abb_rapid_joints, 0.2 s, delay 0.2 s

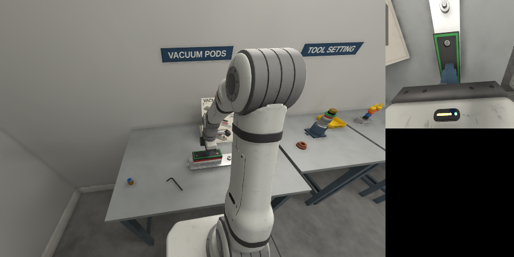R joints 1 16 128 0 36 89, 454 -10 98, 0 0 -100, -100 1 0, 0. Torso joints 513. Base. Camera 4 138 691, 74 -11 -67, -15 -99 0
MoveAbsJ [1.4,16.0,127.8,0.0,36.3,88.9], vmax, fine, tool0;
g_MoveTo 0.0;
Set_torso [512.8];
Set_base [0.0,0.0,0.0];

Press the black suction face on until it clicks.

MoveAbsJ [1.5,15.6,127.7,0.1,36.9,88.8], vmax, fine, tool0;
